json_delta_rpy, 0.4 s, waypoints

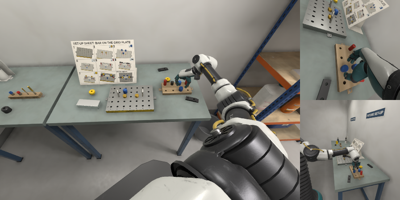R 442 -590 73, 0 0 -100, 92 39 0, 39, tips 15 19 124, 24 74 125, 6 74 125, -10 40 66, -21 39 60. Base. Head -35 50. Camera 54 -51 679, 52 -37 -77, -58 -81 0

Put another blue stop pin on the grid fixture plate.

{"arm": {"position": {"x": 0.3, "y": 0.1, "z": -33.4}, "rotation": {"roll": 0.6, "pitch": 0.1, "yaw": -0.2}, "thumb": {"thumb_x": -0.2, "thumb_y": 0.1, "thumb_z": 0.0}, "middle": {"middle_x": 0.1, "middle_y": 0.4, "middle_z": 0.0}, "ring": {"ring_x": -0.1, "ring_y": 0.0, "ring_z": -0.2}, "little": {"little_x": -0.1, "little_y": 0.0, "little_z": -0.3}}, "base": {"forward": 0.0, "left": -0.1, "turn_left": 0.0}}
